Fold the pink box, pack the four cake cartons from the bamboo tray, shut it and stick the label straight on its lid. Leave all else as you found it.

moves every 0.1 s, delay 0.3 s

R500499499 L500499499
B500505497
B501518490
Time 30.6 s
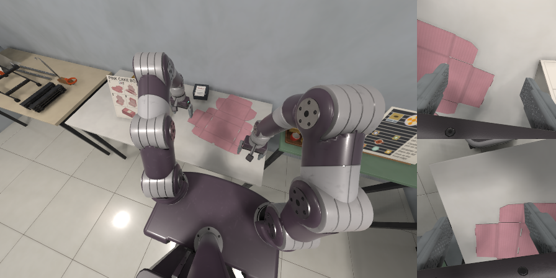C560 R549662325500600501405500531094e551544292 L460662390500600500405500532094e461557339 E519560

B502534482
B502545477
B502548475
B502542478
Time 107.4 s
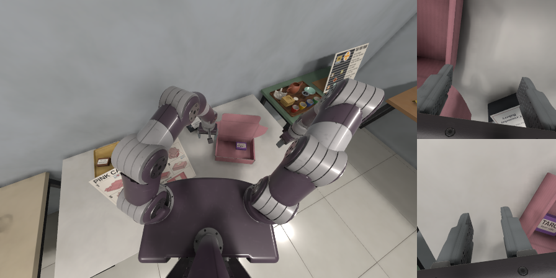C559 R602674347499600505410501457038e580559313 L490679362497600509400496506084e474566319 E500560

L436492493497498499500
L436496491498498499500
L436498490498498498500
L436500488499497498500
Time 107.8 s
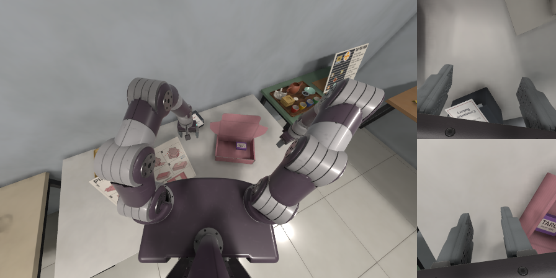C559 R603674347499600505410501457038e580559313 L463675360500600504400500503084e458560319 E500560

L436501486500497498500
L436500486500498498500
L437500486499498498500
L437503485500498499500
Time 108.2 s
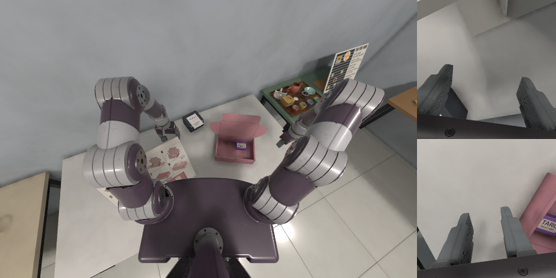C559 R603674347499600505410501457038e581559313 L437675356504600503400504500084e441559317 E500560

L438506485501498499500
L439510484501498500500
L439513483501498501500
L439514482502498501500
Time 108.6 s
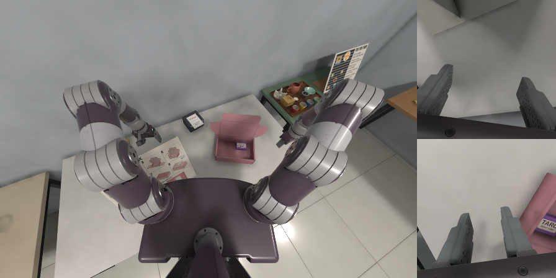C559 R603674347499600505410501457038e581559313 L410676351508600504400508497084e424562314 E500560

L439515482502498500500
L439515482502498501500
L439515482502498502500
L440515481502499503500
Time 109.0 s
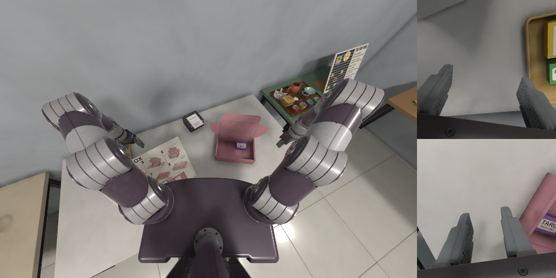C559 R603674347499600505410501457038e581559313 L385682344508599506401509495084e408570310 E500560

L439514480502499504500
L439514480503498505500
L439514480503498505500
L439515480503499505500
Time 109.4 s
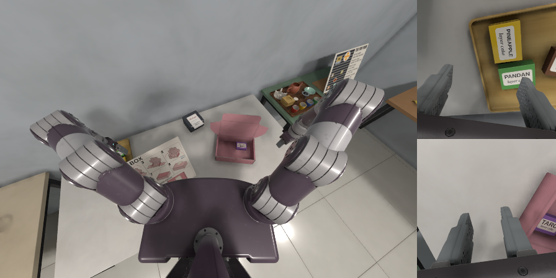C559 R603674347499600505410501457038e581559313 L359689336506599509400506494084e394581304 E500560

L444514481502499504500
L465508488501499503500
L487502495
hold
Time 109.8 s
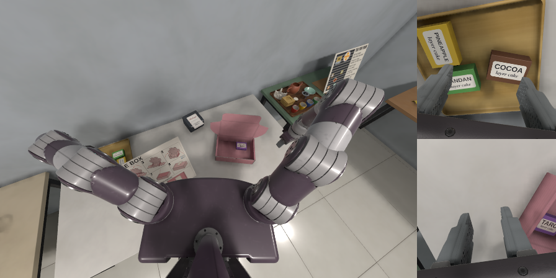C559 R603674348499600505410501457038e581559313 L334695329501599513400502492084e383596297 E500560

hold
hold
hold
L499517509
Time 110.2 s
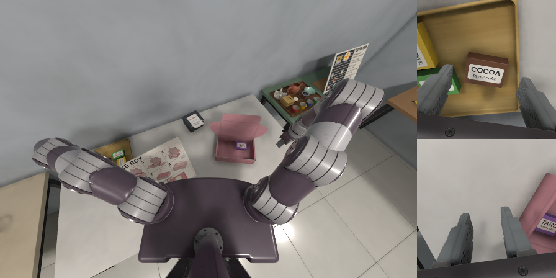C559 R603674348499600505410501457038e581559313 L330696328499599513400500491084e382598296 E500560

L498534517501499500500
L499536514
L500527506500499501496
L501515501
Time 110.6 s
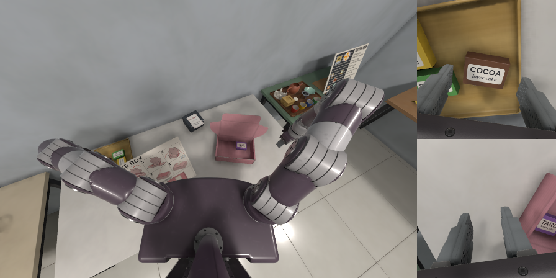C559 R603674348499600505410501457038e581559313 L330703331499599514400501491084e381607299 E500560

L501504499501500501496
hold
L501498499500500500496
hold
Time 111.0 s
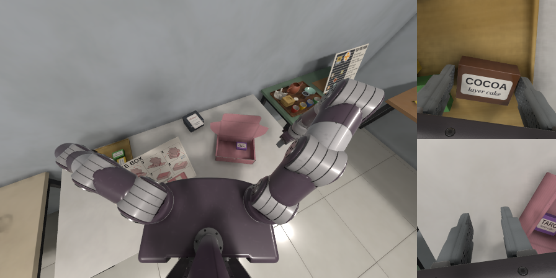C559 R603674347499600505410501457038e581559313 L330711333499599514400500490077e382615299 E500560

L500499500500500500496
hold
L501499499500500500496
hold
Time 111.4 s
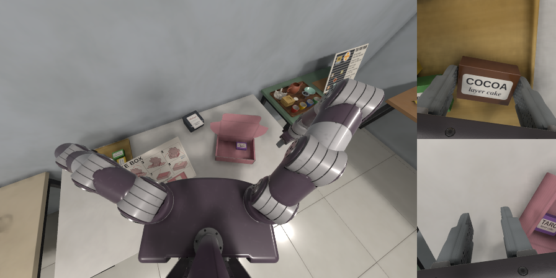C559 R603674348499600505410501457038e581559313 L330711333499599514400500490070e382615299 E500560

L501496499500500500496
L505483501
L512469506
L529467515
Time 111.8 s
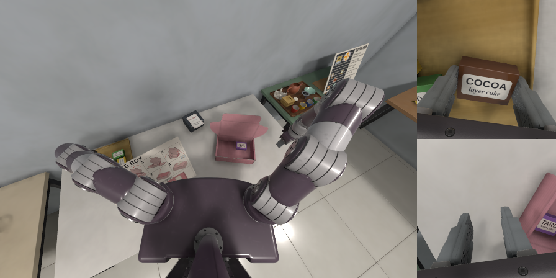C559 R603674348499600505410501457038e581559313 L330710333499599514400500490068e382614299 E500560

L547472523500501500500
L556476526500502499500
L558478525500502499500
L559478523500502499500
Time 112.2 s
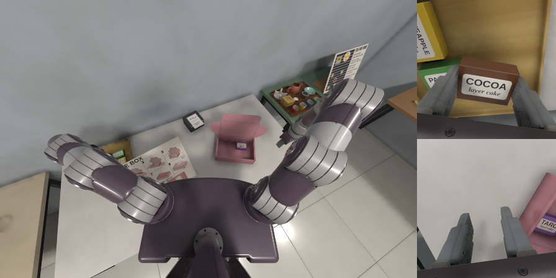C559 R603674348499600505410501457038e581559313 L341699339498599514400499490068e387596304 E500560

L559478522500502499500
L560478520500502499500
L561479518500502499500
L561479516500502499500
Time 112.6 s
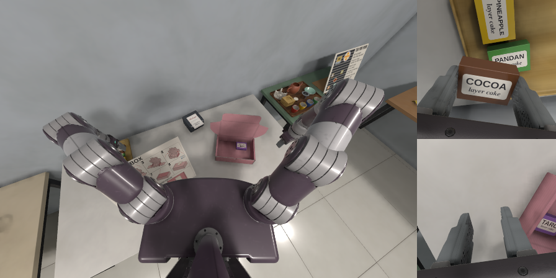C559 R603674347499600505410501457038e581559313 L366690349498599514400499493068e401581311 E500560

L562479514500502499500
L562478512500503499500
L562479510
L562479509500502499500
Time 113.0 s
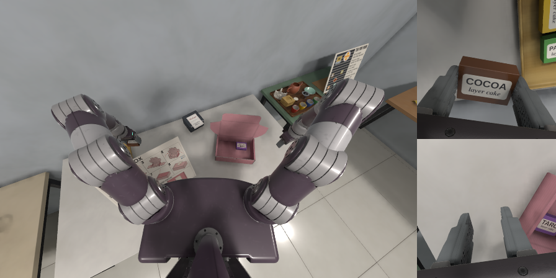C559 R603674347499600505410501457038e581559313 L391681357498599514400499495068e416569314 E500560

L563481507500502499500
L564487506500503498500
L565493504
L566497503500502499500
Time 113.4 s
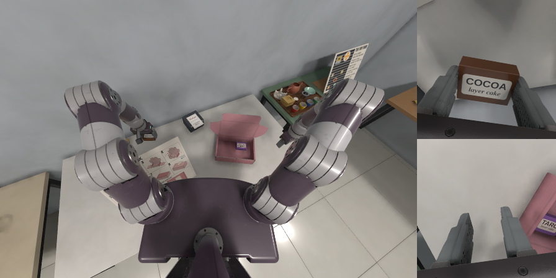C559 R603674347499600505410501457038e581559313 L418673361498599514400498498068e432559315 E500560

L566499502500502499500
L566501501500503499500
Re500500501 L566503499e536505499
L566507497501502499500
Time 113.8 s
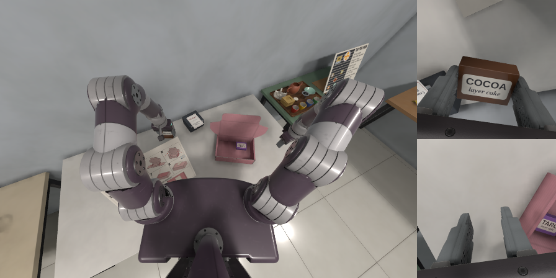C559 R603674347499600505410501457038e581559313 L446672362499599514400499501068e448557316 E500560

L565511496501502499500
L564513495500502499500
L564515495500502498500
L563516494500502498500
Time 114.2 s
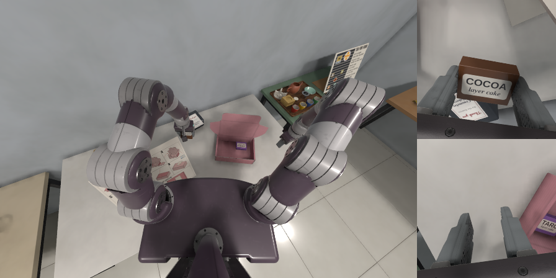C559 R603673347499600505410501457038e580558313 L473674362499599514400498504068e464560316 E500560

L563516494500502499500
L564516494500502499500
L564516494500502499500
L563516494501502499500
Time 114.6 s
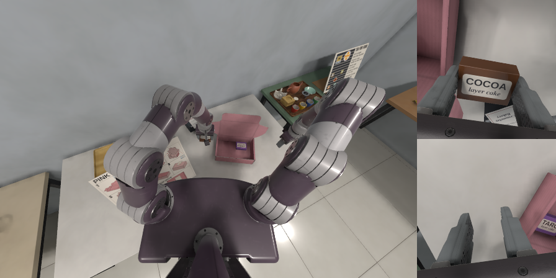C559 R603673347499600505410501457038e580558313 L500681360500599514400499507068e480568317 E500560

L559515494501502498500
L537509496
L513502498
hold
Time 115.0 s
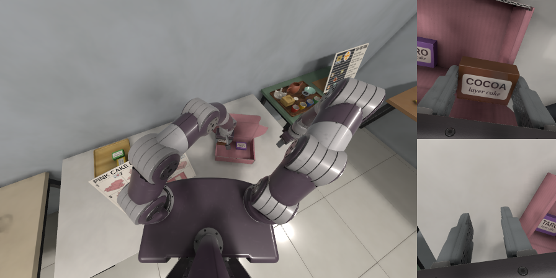C559 R602673347499600505410501457038e580558313 L527689358500599514400499509068e495580315 E500560

hold
L500499499
hold
hold
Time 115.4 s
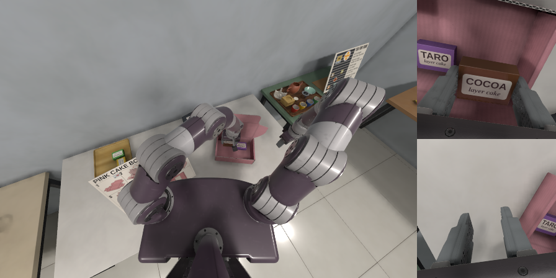C559 R602673347499600505410501457038e580558313 L530689357502599514400500510068e497581315 E500560

L500499500
hold
hold
hold
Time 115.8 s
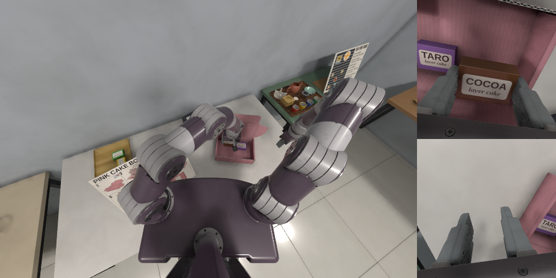C559 R602673347499600505410501457038e580558313 L530689357501599514400500510068e497581315 E500560

L500517508500501500500
L501535516500502500500
L500543516
L500540510
L499530504
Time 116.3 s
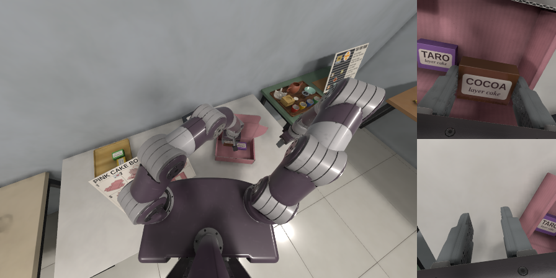C559 R602673348499600505410501457038e580558313 L531694360501599513401500510068e498589319 E500560

L499520500501501500516
L499510498
hold
hold
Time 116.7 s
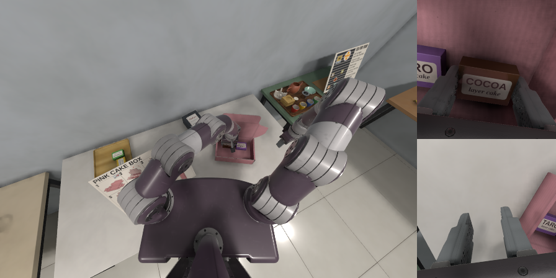C559 R602673347499600505410501457038e580558313 L531710364501599514401500511068e499602321 E500560

L499496499
L498480497
L498464494
L498457488
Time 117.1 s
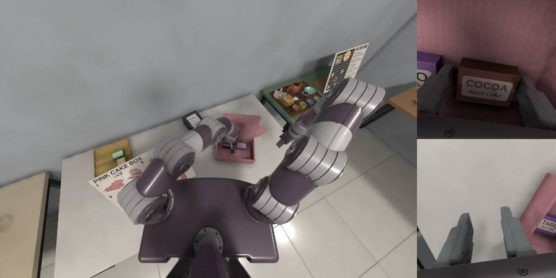C559 R602673347499600505410501457038e580558313 L531711364501599514401499512084e499602321 E500560

L493458484500499500500
L471466490499497500500
L448475500499496500500
L436479506499495500500
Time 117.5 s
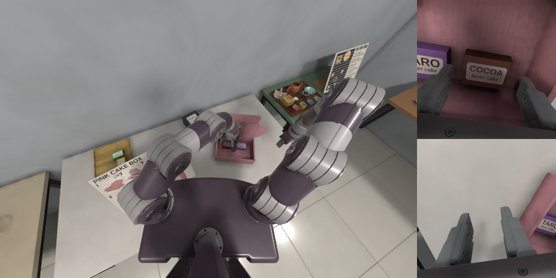C559 R602673347499600505410501457038e580558313 L531697360502599515401500512084e497586317 E500560

L433480506500494501500
L434480505500494501500
L434479503500494501500
L434479501499493501500
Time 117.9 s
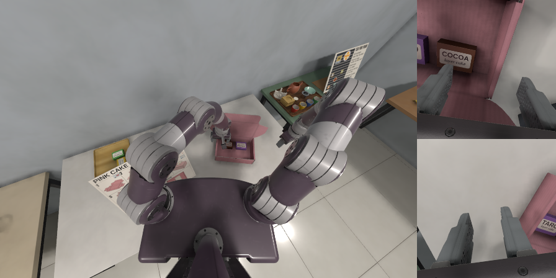C559 R602673347499600505410501457038e580558313 L509686361502599514400501506084e483572318 E500560

L434479501499493501500
L433481500500493501500
L432483499500492501500
L432488497500492501500
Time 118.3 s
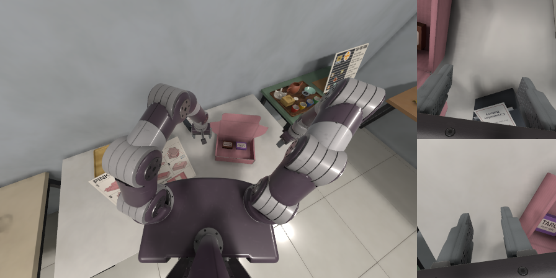C559 R603673347499600505410501457038e580558313 L482678363500599514400501496084e466562318 E500560

L432493495500492501500
L431495495500493501500
L430497494500493501500
L430498492500492501500
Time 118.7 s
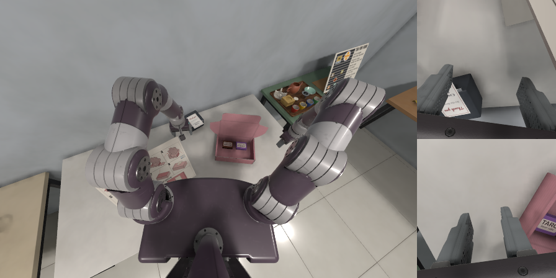C559 R603673347499600505410501457038e581558313 L454672362499599514401501486084e451557315 E500560

L431499491500492501500
L433505489499492501500
L434512487499493501500
L435519486500493502500
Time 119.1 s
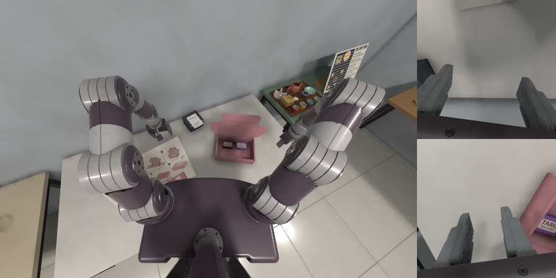C559 R603673347499600505410501457038e581558313 L425671360498599514403501475084e435557313 E500560

L436522485500493502500
L437524484500493501500
L437524484500493501500
L438524482500494501500
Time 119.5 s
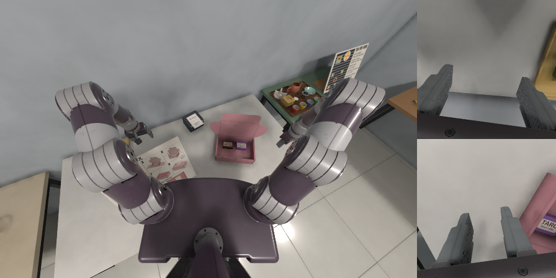C559 R603673347499600505410501457038e581558313 L397677355496599513406501465084e419565313 E500560

L439524481500494501500
L439524480500494502500
L443523481500495502500
L464514487
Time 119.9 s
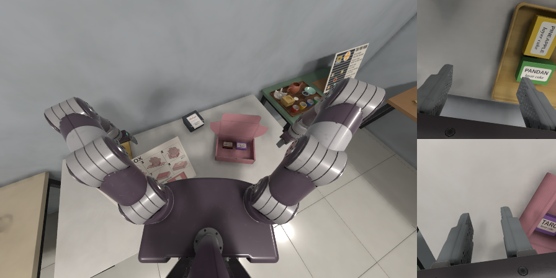C559 R603673347499600505410501457038e581558313 L371687348495599512410501457084e402578310 E500560

hold
L498499499501499501500
hold
hold
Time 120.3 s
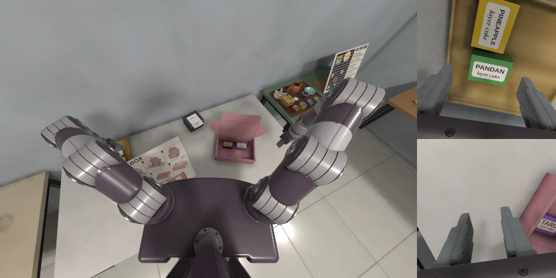C559 R603673347499600505410501457038e582558313 L353695342494599512412500452084e394587307 E500560

L496518506500502500500
L493536511500503500500
L495538509500503500500
L498528504500501501496
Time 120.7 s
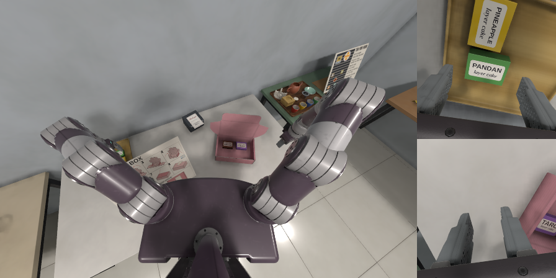C559 R603673347499600505410501457038e581558313 L352696343493599513413500452084e393590308 E500560

L500514500
L500503498501500501496
hold
L501499499500500500496
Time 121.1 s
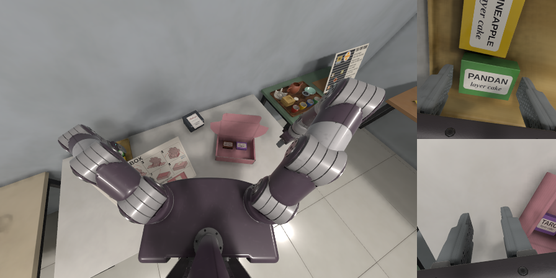C559 R603673347499600505410501457038e581558313 L350710346494599512411500454080e392603310 E500560

hold
L500499500500500500496
hold
L501499499500500500496
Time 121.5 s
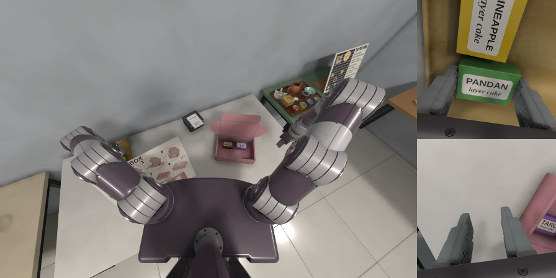C559 R603673347499600505410501457038e581558313 L350711346494599512411500454072e391603310 E500560

hold
L501496499
L505482500500500500496
L512468503500501500500
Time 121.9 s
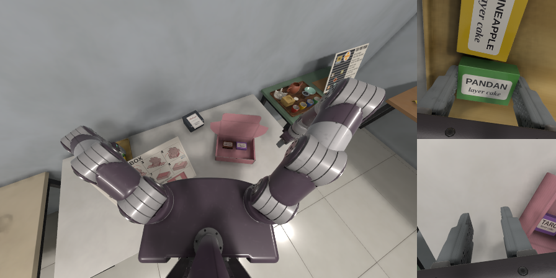C559 R603673347499600505410501457038e581558313 L350711346494599512411500454068e391603310 E500560

L531463507500503500500
L549466511500505500500
L557469514500505499500
L559470514500505499500
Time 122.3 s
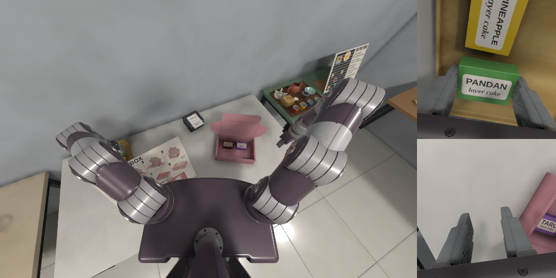C559 R603673347499600505410501457038e581558313 L354702347493599512411500455068e396591311 E500560

L559470513500506499500
L559470513500506499500
L559471512500506499500
L559471510500506499500
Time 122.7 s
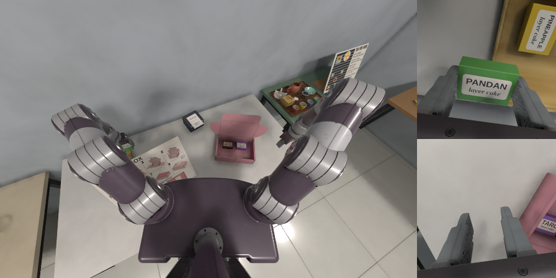C559 R603673347499600505410501457038e581558313 L377689353493599513408499462068e410574314 E500560

L560472509499506499500
L561474509499506499500
L563482508500506499500
L565491506500507498500
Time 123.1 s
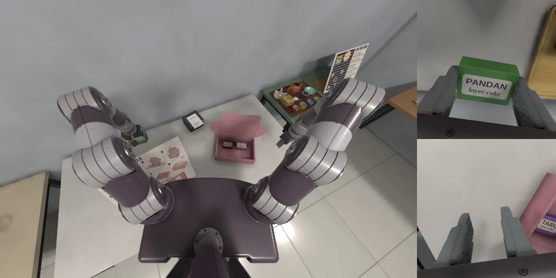C559 R603673347499600505410501457038e581558313 L402677358495599514405499470068e426562315 E500560

L566497505500507498500
L566499504500506499500
L566501503500506499500
L566502502501506499500
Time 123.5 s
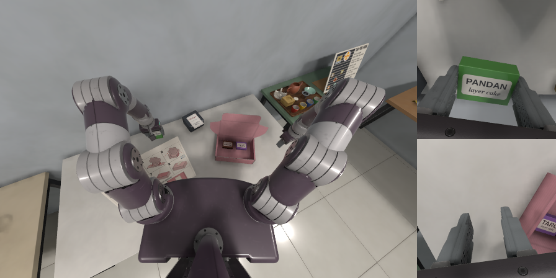C559 R603673347499600505410501457038e581558313 L429671361496599513402499479068e442557315 E500560

Re500500501 L566505500501506499500e535508500
L566508498500506499500
L566510495500506499500
L566511494500506498500
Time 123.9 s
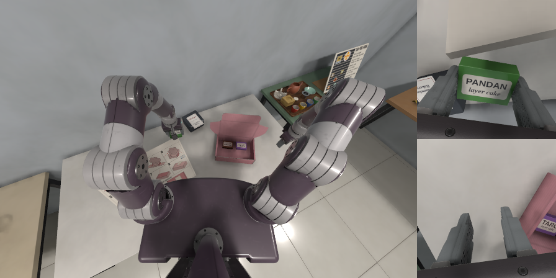C559 R603673347499600505410501457038e581558313 L457672363497599514401499487068e457558315 E500560

L565511492500506498500
L565511490500506499500
L565511488500506499500
L564511488500505499500
